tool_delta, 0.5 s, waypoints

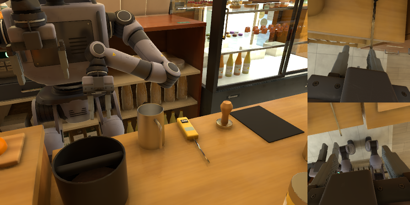R -284 195 544, 0 100 0, -94 0 -35, 94. L -178 358 618, 8 83 -56, -96 -10 -28, 40. Camera 1221, -1 46 89, 100 3 0

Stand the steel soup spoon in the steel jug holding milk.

R500500500 L510541527512522502500
